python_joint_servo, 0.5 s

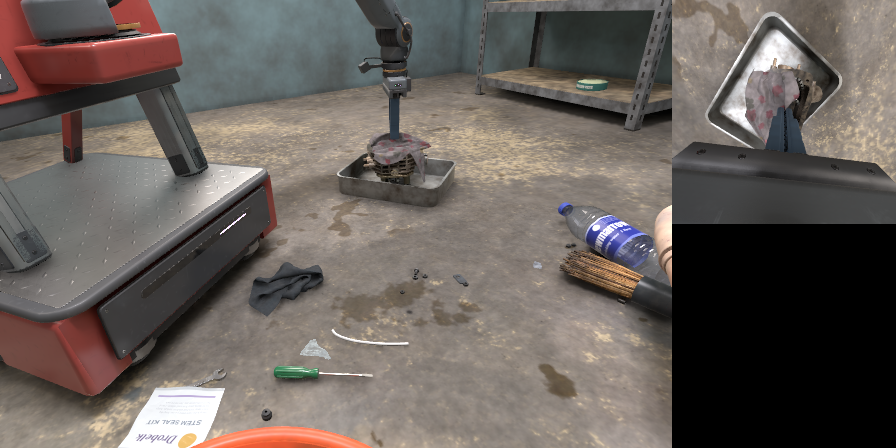R joints -68 68 68 0 43 -137, 462 673 152, 0 1 -100, -41 91 1, 2. Torso joints 102. Camera 781 -487 509, -36 80 -47, 92 38 -7
arm.servo_j([-1.186, 1.188, 1.191, 0.005, 0.758, -2.384])
arm.gripper.move(0.002)
torso.move(0.102)

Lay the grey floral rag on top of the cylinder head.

arm.servo_j([-1.213, 1.256, 1.086, 0.007, 0.792, -2.360])
arm.gripper.move(0.000)
